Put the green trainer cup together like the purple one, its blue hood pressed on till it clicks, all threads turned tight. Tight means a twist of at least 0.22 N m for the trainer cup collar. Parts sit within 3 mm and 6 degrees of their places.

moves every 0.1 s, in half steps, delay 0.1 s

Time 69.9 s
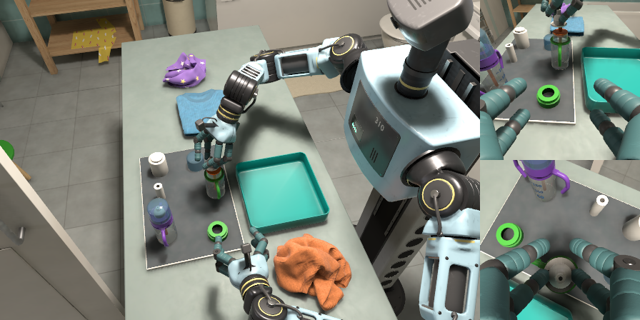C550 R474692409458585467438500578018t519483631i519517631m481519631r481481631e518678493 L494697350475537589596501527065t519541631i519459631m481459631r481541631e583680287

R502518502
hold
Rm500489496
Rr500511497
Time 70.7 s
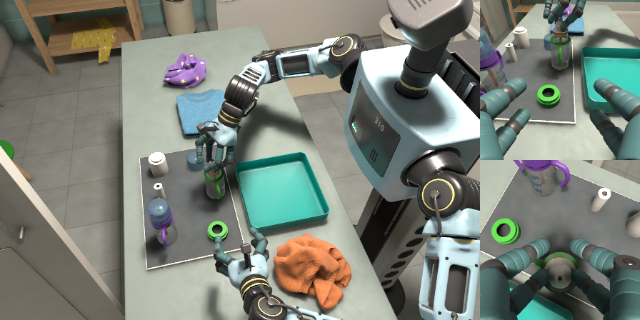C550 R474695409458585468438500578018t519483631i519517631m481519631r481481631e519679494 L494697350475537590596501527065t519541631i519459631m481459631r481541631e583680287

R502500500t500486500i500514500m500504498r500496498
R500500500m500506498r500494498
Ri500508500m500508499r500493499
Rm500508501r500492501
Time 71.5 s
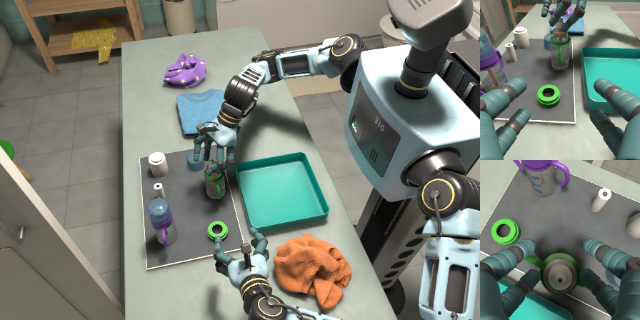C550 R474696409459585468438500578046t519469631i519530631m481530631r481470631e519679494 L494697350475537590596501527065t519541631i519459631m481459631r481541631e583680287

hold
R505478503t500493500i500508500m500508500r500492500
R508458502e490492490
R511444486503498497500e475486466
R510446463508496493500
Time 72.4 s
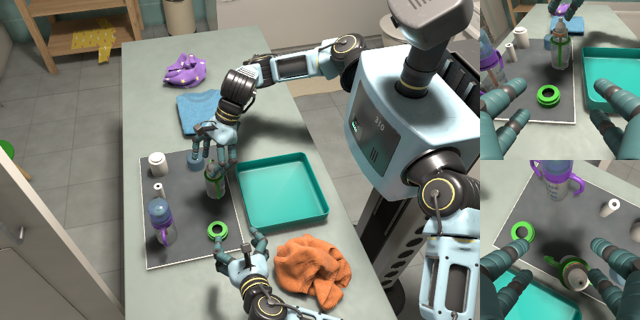C550 R476686397469591474433498574060t519462631i519538631m481538631r481462631e508671474 L494697350475537589596501527065t519541631i519459631m481459631r481541631e583680287

R511570410526482473500e481470398
R509588430526482473500
R506602446526482473500
R505608456524484474500
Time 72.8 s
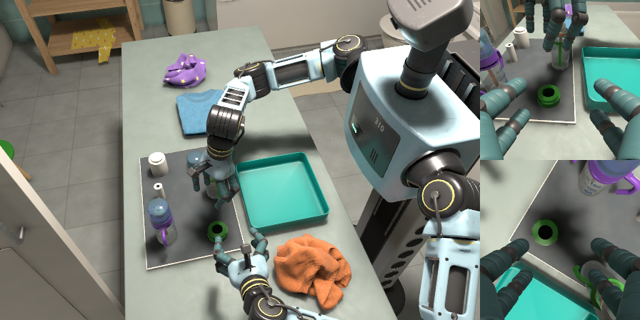C550 R478696382484598486426498568060t519462631i519538631m481538631r481462631e505667461 L494697350475537590596501527065t519541631i519459631m481459631r481541631e583680287

R505594468521486480500
R505574478515490487500
R504544491508494493500
R503520497
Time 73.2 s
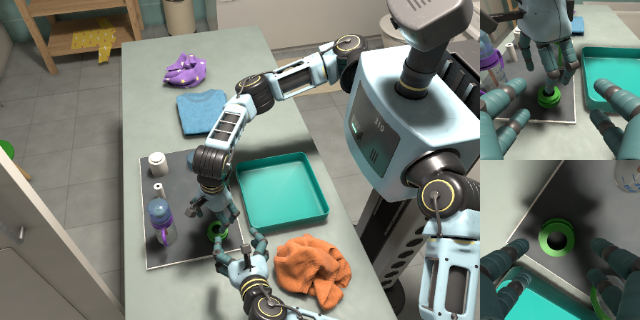C550 R479713376499600499421499561060t519462631i519538631m481538631r481462631e507669448 L494697350475537590596501527065t519541631i519459631m481459631r481541631e583680287

hold
hold
hold
R502518502
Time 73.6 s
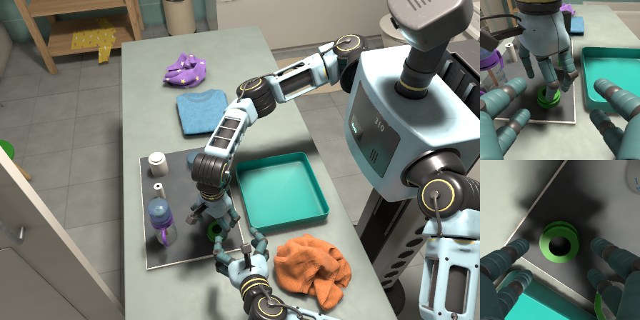C550 R479715375500600500420500560060t519462631i519538631m481538631r481462631e508669446 L494697350475537590596501527065t519541631i519459631m481459631r481541631e583680287

R502536502
R502548502
R500546502
R502544502
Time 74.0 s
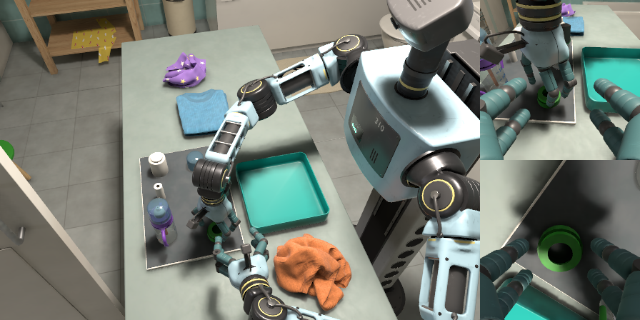C550 R479722375500600500420500560060t519462631i519538631m481538631r481462631e509672446 L494697350475537590596501527065t519541631i519459631m481459631r481541631e583680287

R502538502
R502524502
R502512502
hold
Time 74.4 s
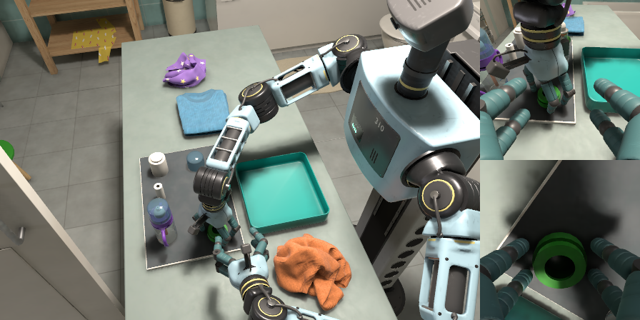C550 R479728375500600500420500560060t519462631i519538631m481538631r481462631e510674446 L494697350475537590596501527065t519541631i519459631m481459631r481541631e583680287

hold
hold
Rt500506500i500494500m500494500r500506500
Rt500512500i500488500m500488500r500512500
Rt500502500i500496500m500496500r500504500
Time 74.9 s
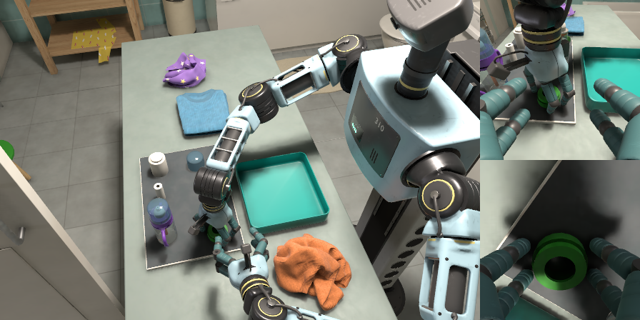C550 R479728375500600500420500560050t519468631i519533631m481533631r481467631e510674446 L494697350475537590596501527065t519541631i519459631m481459631r481541631e583680287

Rt500511498i500483497m500483497r500518497
Rt500504500i500495500m500499500r500505500
Rt500502500i500496500m500496499
Rt500511497i500481495m500480494r500519495
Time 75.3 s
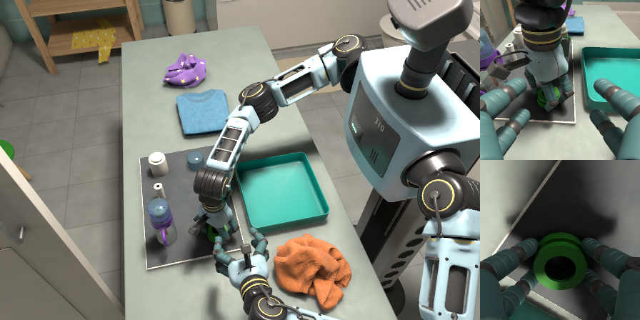C550 R479728375500600500420500560042t519471631i519529631m481530631r481471631e510674446 L494697350475537590596501527065t519541631i519459631m481459631r481541631e583680287

Rt500521493i500466486m500465486r500533487
R502494502t500526491i500461482m500460482r500539482
R502476502t500524491i500463483m500462483
R501454504500496498500t499523492i500464484m500463484r500537484
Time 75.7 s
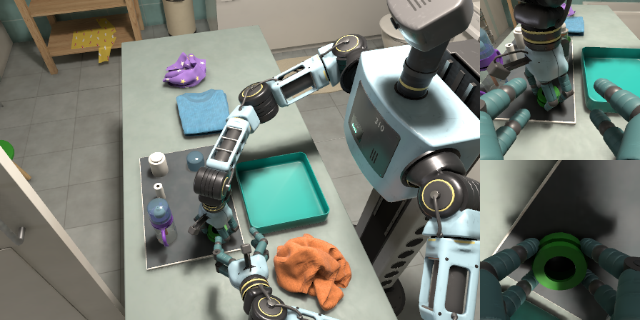C550 R479727375500600500420500560037t519473630i519526631m481527631r481472631e510674446 L494697350475537590596501527065t519541631i519459631m481459631r481541631e583680287

R499428512500478498500t499522493i500466485m500465485r500535485
R497406522500456500500t499521493m500466486
R495386532500436500500i500467486r500534486e481456520
R494374538500420500500t499520493m500467486e480440528
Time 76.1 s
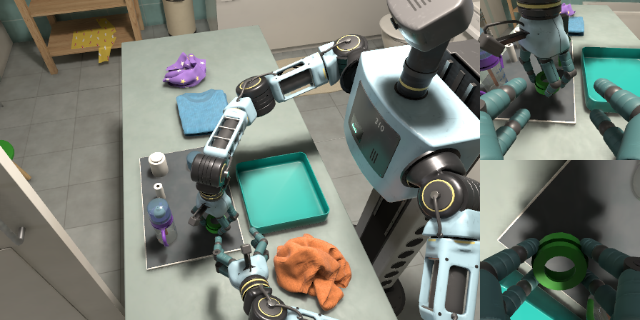C550 R479712378500600500409500542037t519473630i519527631m481527631r481472631e507667449 L494697350475537590596501527065t519541631i519459631m481459631r481541631e583680287

R490370547500408498500r500533486e477412540
R487374559500400498500e477396548
R482394582500398498500e483404568
R478416602500400498500t500522493i500466485m500465485r500535485e494422587 Le498502502
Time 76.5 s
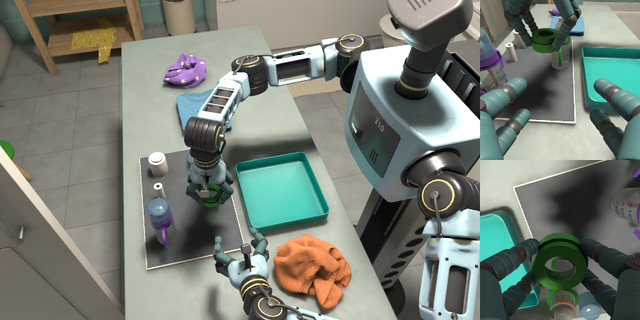C550 R476691387500600500401500487038t519473630i519527631m481527631r481472631e503652458 L494697350475537590596501527065t519541631i519459631m481459631r481541631e583680287

R474450619500402498500e503450601
R473478623500406498500
R477498606502426498500
R483508580502452500500
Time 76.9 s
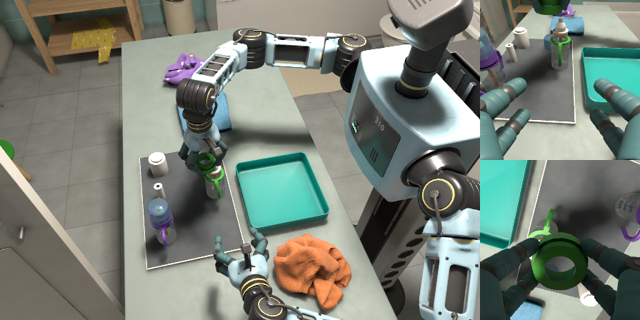C550 R472685404500600499419500441037t519473630i519527631m481527631r481472631e503646471 L494697350475537590596501527065t519541631i519459631m481459631r481541631e583680288

R492508547502476500500
Rt499521493i500467486m500466486r500534485
hold
R502500502
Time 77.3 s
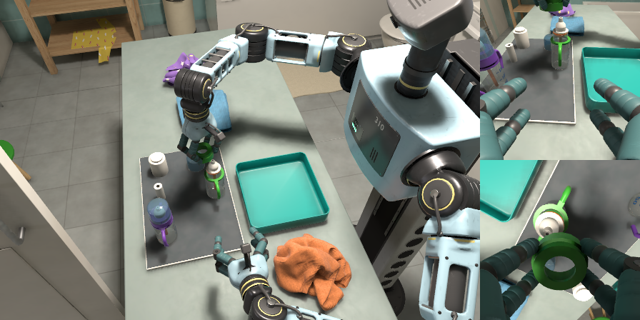C550 R471687412500600500429500430037t519473630i519527631m481527631r481472631e505647479 L494697350475537590596501527065t519541631i519459631m481459631r481541631e583680288

hold
L501498504t500505500i500495500m500495500r500505500
L498498518
L494500538
L486500565498498500500
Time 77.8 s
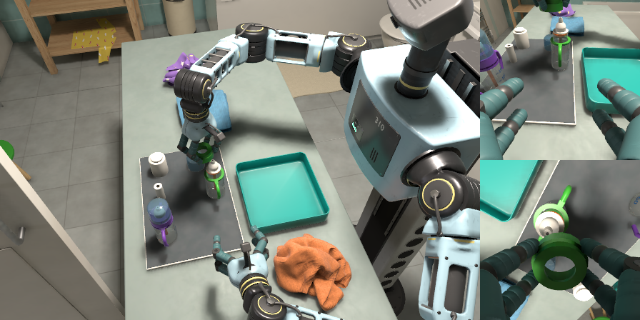C550 R471687412500600500429500430038t519473630i519527631m481527631r481472631e505647479 L493697352475537589596501527074t519546631i519455631m481455631r481545631e582680288

L482498584
L479498596500496500500
L480496594e454514523
L483498578
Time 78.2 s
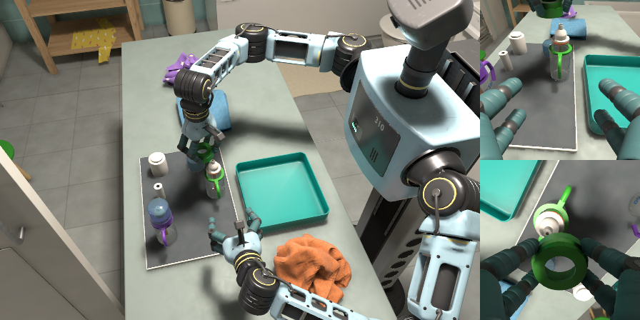C550 R470687412500600500429500430038t519473630i519527631m481527631r481472631e505647479 L489697367474537589596500528075t519546631i519455631m481455631r481546631e576684292

L489498559500498500500
L494498536
hold
hold
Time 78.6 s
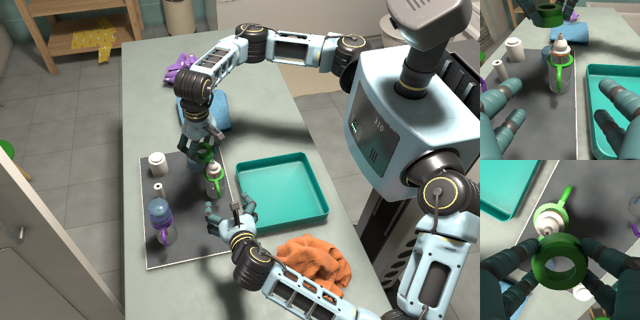C550 R470687412500600500429500430038t519473630i519527631m481527631r481472631e505647479 L488697375473537589596500529075t519546631i519455631m481455631r481546631e572684294

hold
Ri501466485m501466486r501535485
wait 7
R502500500
hold
hold
R519504498 L497510516502500500500t500496500i500505500m500504500r500495500
R534512493498500500500 L493522533504500501500
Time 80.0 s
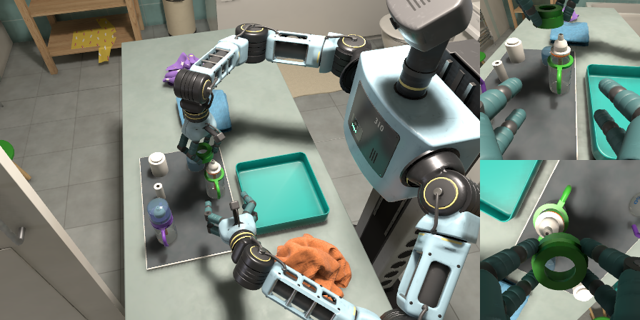C550 R471687412500600500429500430037t519473630i519527631m481527631r481472631e505647479 L487697375473537589596500529073t519545631i519455631m481455631r481545631e572685294

R539528492 L485540558508500502500t500496500i500504500m500504500
R532542495 L479552577511500504500i500505500m500506500r500495500
R521550498 L474562591513498505500t500492499i500513499m500514499r500487499
R510548500 L471566594513498505500t500499500i500499500m500500501r500501500
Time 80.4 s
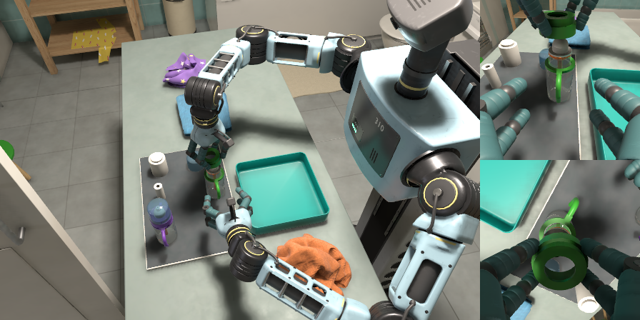C550 R476693411500600500429500430037t519473630i519527631m481527631r481472631e505651481 L484705387473531591596500529060t519540631i519463631m481463631r481537631e567692302

R506536501 L474564591511498504500t500501500i500496500m500496500r500504500
R504524501i501466485m501466486r501535485 L478554583509500504500
R502514500i501466485m501466486r501535485 L483540570
Ri501466485m501466486r501535485 L486528556504500501500i500499500r500501500
